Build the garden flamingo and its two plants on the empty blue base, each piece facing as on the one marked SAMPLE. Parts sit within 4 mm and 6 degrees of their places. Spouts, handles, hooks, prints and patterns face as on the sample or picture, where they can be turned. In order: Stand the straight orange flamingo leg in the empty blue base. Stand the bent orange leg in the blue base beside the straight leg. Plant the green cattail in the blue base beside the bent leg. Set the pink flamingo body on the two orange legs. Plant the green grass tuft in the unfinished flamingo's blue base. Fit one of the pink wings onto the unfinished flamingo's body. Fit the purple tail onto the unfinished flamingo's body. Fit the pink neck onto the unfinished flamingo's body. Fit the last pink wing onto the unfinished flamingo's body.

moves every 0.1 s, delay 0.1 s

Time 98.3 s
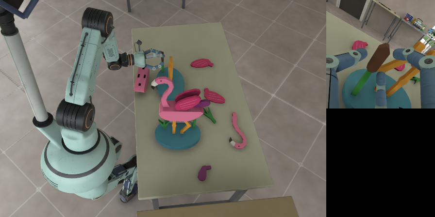C557 R499757502598510518518502402048t500467646i527516646m473516646e438669464

R485498496500499499500i501500500
R485493492
R490487487500501498500
R500481484500503496500
R510477482500503496500
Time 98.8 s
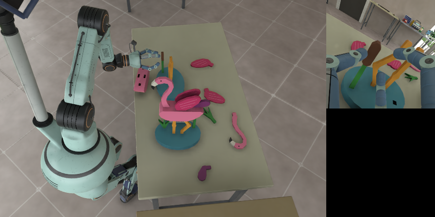C557 R494752496598506517517501401049t500467646i528516646m472517646e435664462

R515477480500504496500
R515479481500504496500
R516485488500502497500
R518491494500501498500
R518496498
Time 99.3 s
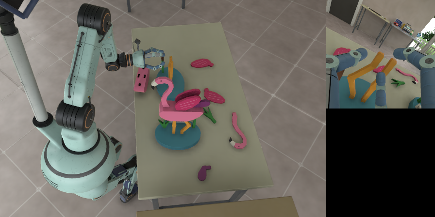C557 R502742488599501512512500401049t500467646i528516646m472517646e439659455

R516499501
R513500502
R511501502
R507500503
R504500504
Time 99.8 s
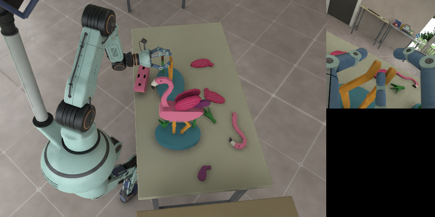C557 R509742489599500512512500401049t500467646i528516646m472517646e443659454

R501500504
R500500504
Rm499499500
hold
hold
R500500502
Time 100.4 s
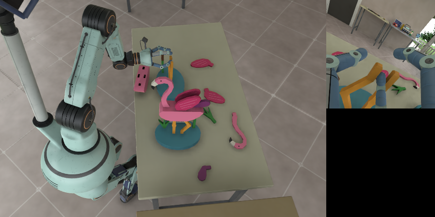C557 R509742490599500512512500401050t500467646i528516646m472517647e443659455

R500500503
Rm499498500
hold
R500500499
R499500497
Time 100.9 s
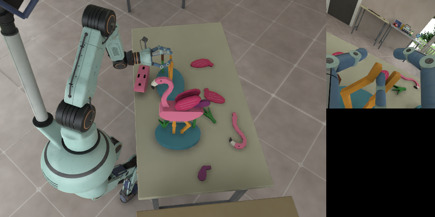C557 R509742491599500512512500401050t500467646i528516646m471516647e442660455

R491500496
R481500496501501500500m501500500
R473499495502502502500m501501500
R470499494504504504500t500494500i506503500m495504500
R475499493507508506500t500482500i516509500m484510500
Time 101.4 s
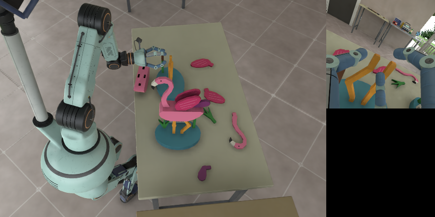C557 R499741488600503509509504401052t500466646i529517646m471517647e436657455

R484499494509510509500t500476500i521512500m479512500
R490500496510511511500
R492500496511511511500
R493502497511511511500
R493503497510510511500
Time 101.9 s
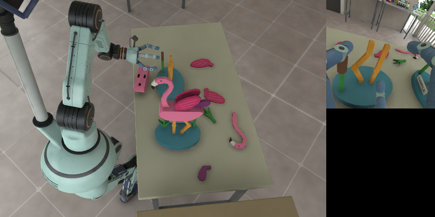C557 R492742486597521492487524404098t500442646i549528647m450528647e432652451

R494504497510510511500
R494504498510511511500
R494505499509511512500
R494506499509510512500
R494506498509511512500
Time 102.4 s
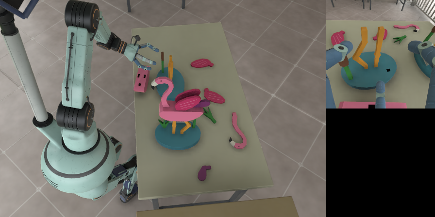C557 R488745484588543480463536414099t500442646i550529646m450529647e431648446

R495506498509511512500
R495506499509511512500
R495507499509511512500
R495507499508511512500
R495506499508511512500
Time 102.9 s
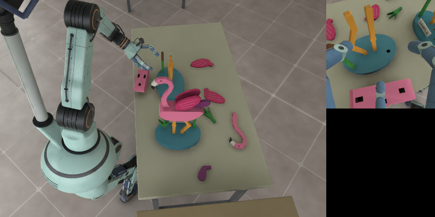C557 R485750484571565473438538431099t500442646i550529646m450529647e433645442

R495506499509511512500
R495506499509511512500
R495506499508510513500
R494506500508511513500
R493506500509511512500
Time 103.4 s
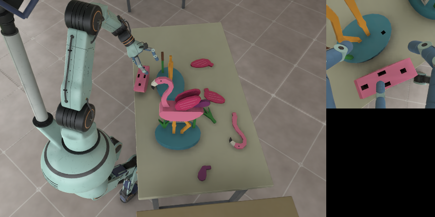C557 R481753483548584473418532452099t500442646i550529646m450529647e436643438

R493506500509511511500
R492506500509512511500
R491506502509512511500
R491506502509512511500
R490506502509512510500
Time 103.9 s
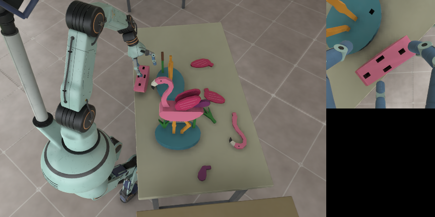C557 R476757484525595481405520477099t500442646i550529646m450529647e438641434

R490507502509513509500
R490507503509513509500
R491508503509513509500
R491510504509514509500
R493515504508514507500
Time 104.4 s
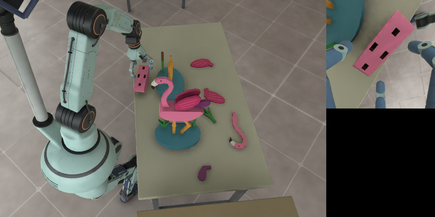C557 R471761486507599493400508501099t500442646i550529646m450529647e439641432

R495520503506512506500
R497521502504507504500
R498518501
R499510500
hold
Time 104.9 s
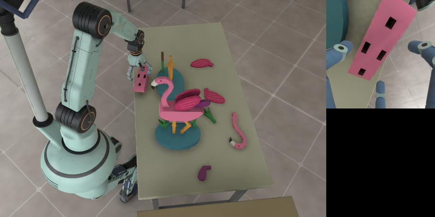C557 R468771488500600500401500515099t500442646i550529646m450529647e443644435

hold
hold
R501508500
R502516501500499500500
R502519501
R501519500
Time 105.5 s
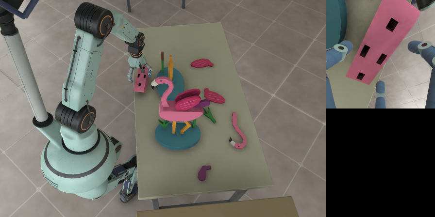C557 R469775488500600500401500514099t500442646i550529646m450529647e445647439

R500514500
R500509500
R500504500
hold
hold
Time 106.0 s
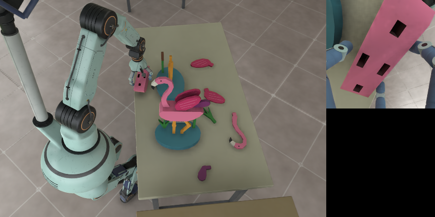C557 R469781488500600500401500514099t500442646i550529646m450529647e446649441

Rt500507500i495497500m505498500
hold
Rm505498500
Ri495497500m504497500
Ri495497500m504497500
Rt500504500m504497500
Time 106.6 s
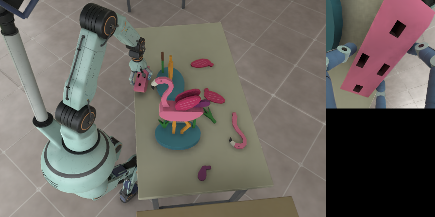C557 R469781488500600500401500514086t500449646i544525646m456526647e446649441

Rt500505500i496498500m504498500
Rt500505500i496498500m504498500
Rt500505500i496498500m504498500
Rt500499500i496497500m504498500
Rt500499500i496497500m504497500
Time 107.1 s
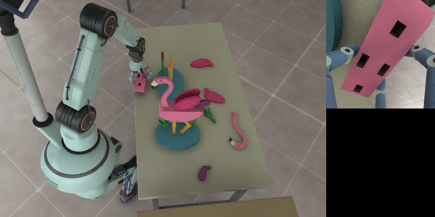C557 R469781488500600500401500514075t500452646i538522647m462523647e446649441

Ri496497500m499500500
Rt500503500i498499500m502498500
Rt500508500i494496499m507496499
Rt500513498i489493497m513492497
Rt500513498i488491497m513491497
Rt500515498i488490497m511490497
R500497500t500515497i492489497
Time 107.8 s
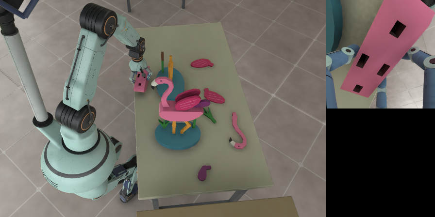C557 R469781488500600500401500514065t500454646i531521646m469521646e446649441

R500493500t500514498m506490498
R500489500i495489498m505490498
R500486500
R500484500i496488498m504489498
R500486500
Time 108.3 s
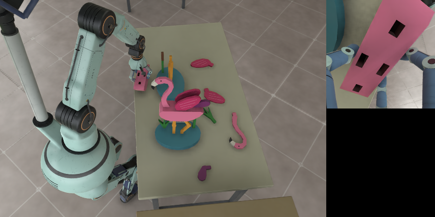C557 R469776488500600500401500514063t500453647i530520646m470520646e444646438

R500491500
R500497500i496489498m503489498
hold
Ri497489498m502489498
R500498500
R501490499499502499500i498488498m502489498
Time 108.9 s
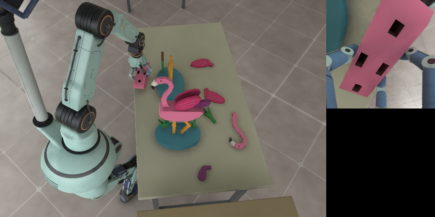C557 R469773488500600500401500514063t500452647i530519646m470519646e444645437

R502481497499506500500
R504475494499511500500
R506474492498515501500
R506476491498517501500
R506479490498518501500
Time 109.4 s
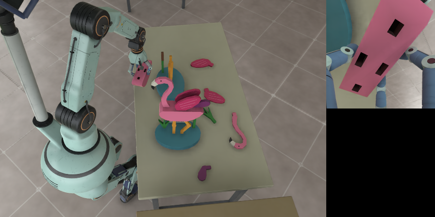C557 R471763485499600498405499532063t500452647i530519646m470519646e441640430

R506480489498518500500
R506481490498518500500
R506482491498518500500i490493497m509493497
R507482491498518500500
R507482490498519500500
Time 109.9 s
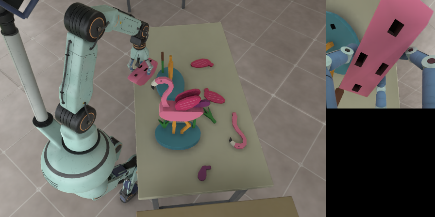C557 R474753479497600496422500562062t500452647i529519646m471519646e439636423

R507481491498518500500i493490497
R508482491499518500500
R508482491499518500500
R508481491499518500500i495489497m505491498
R509480492499518499500
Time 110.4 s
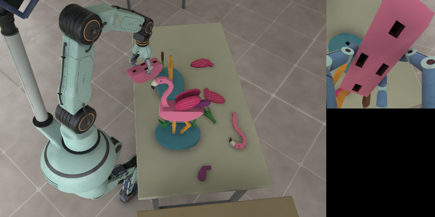C557 R478743474495600495448501586060t500453647i527520646m473520645e437634417

R510481492499518499500
R510481492500518499500
R511481492500518499500
R512482492500518499500i496489497m504491498
R512483493500518499500
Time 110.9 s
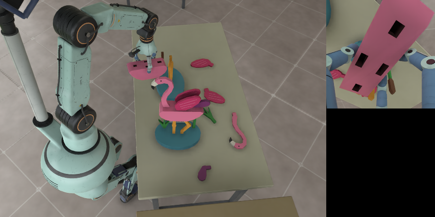C557 R483734470495600497477502597060t500453647i527520646m473519645e435632413

R512483493500518499500
R513484493500518499500
R514485493500518499500
R515486494499518499500i496489498m503490498
R514488495499518499500
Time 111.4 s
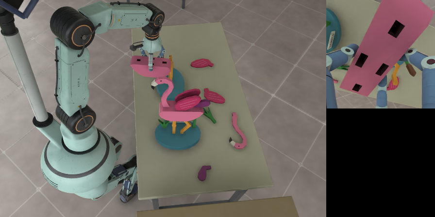C557 R490724465496600500515501599060t500453647i527519645m473519645e434631410

R514489495499519499500
R514490495500518499500
R513492495500517499500i497488497m502490498
R512493496499517499500
R509494497499514500500
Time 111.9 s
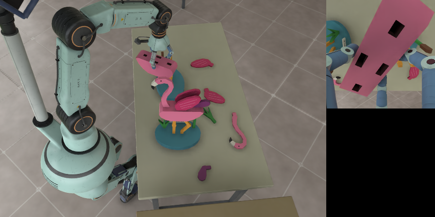C557 R498719462497600500548501588060t500452647i528519645m473519645e435631410

R506496498500509500500
hold
R501499500499501500500
Ri498489498m501490498
R500499500500500500500
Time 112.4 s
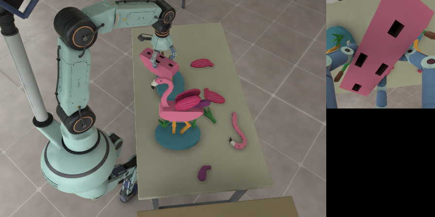C557 R500718462497600500558502582060t500452647i528519645m473519645e436632411

B501501500
B509504500
B522511500
R501501504 B535517500
B544521500
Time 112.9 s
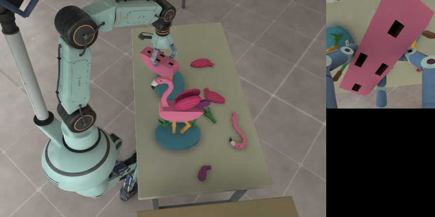C557 R502718467497600501558501582060t500452647i528519645m472518645e438631420

B543520500
B535517500
B522511500
hold
hold
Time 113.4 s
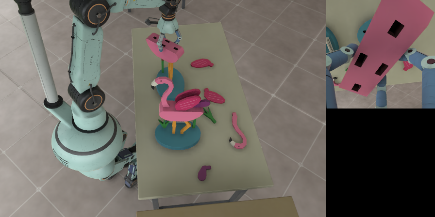C557 R507718489497600500558502582060t500452647i528519645m472518645e443632437

hold
hold
hold
hold
hold
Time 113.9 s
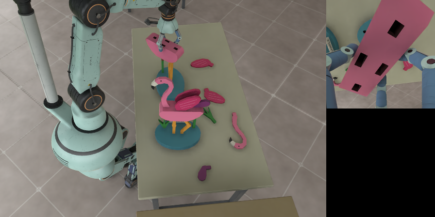C557 R507718487497600500558502582060t500452647i528519645m472518645e443632436

R502498499500503500500
R504497499500507500500
R506497499499511500500
R507496498499514500500
R508496499499517499500
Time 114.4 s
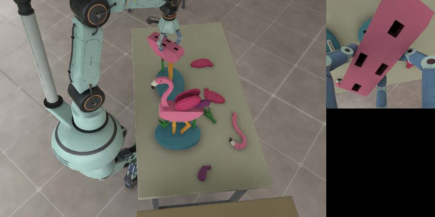C557 R509717487497600500568502574060t500452647i528519645m472518645e444632437

R507497499499517499500
R507497499500517499500
R507497499500517500500
R506499500499517500500
R505500501499517499500
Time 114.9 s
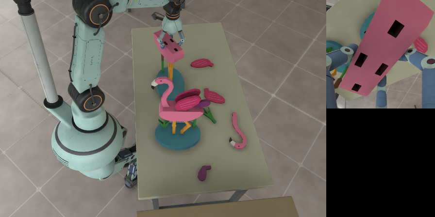C557 R513716486498600500588502548060t500452647i528519645m472518645e446633437

R505501501499518499500
R505503500500518500500
R504507500500516500500
R503511501499514499500
R502515501499510499500
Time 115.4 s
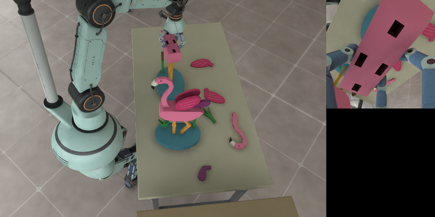C557 R515719486499600500598501518060t500452647i528519645m472518645e448634439

R501515500500504500500
R500509499
R500502500
hold
hold
